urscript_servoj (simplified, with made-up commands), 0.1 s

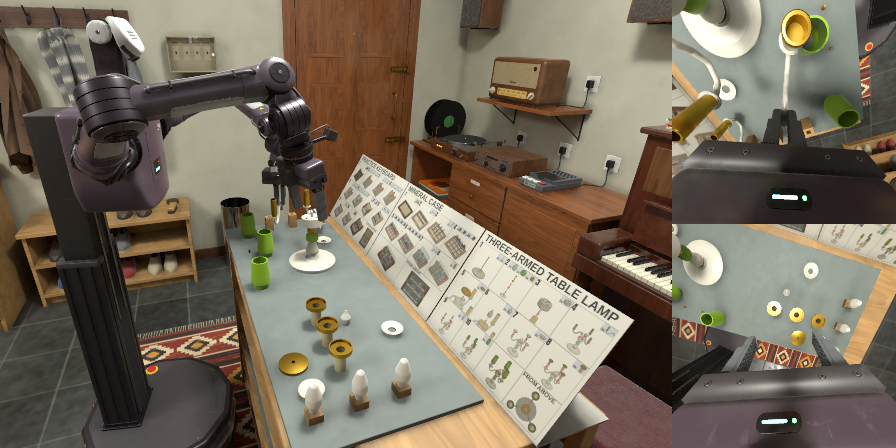R joints 144 55 -132 89 -82 29 86, 529 -361 371, 18 11 -98, 53 -85 0, 80. L joints 112 39 -120 105 -72 11 48, 477 195 178, 1 3 -100, -96 26 0, 10. Torso joints 759. Base. Camera 450 -1202 714, 15 90 -41, 99 -16 1
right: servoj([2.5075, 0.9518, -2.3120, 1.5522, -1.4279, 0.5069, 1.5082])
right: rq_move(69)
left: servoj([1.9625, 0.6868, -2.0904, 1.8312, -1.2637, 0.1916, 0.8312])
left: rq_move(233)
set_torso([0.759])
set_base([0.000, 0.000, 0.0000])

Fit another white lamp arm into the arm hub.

left: servoj([1.9879, 0.5763, -2.0810, 1.7711, -1.2487, 0.2583, 0.7316])
left: rq_move(255)
set_base([0.000, 0.000, 0.0002])
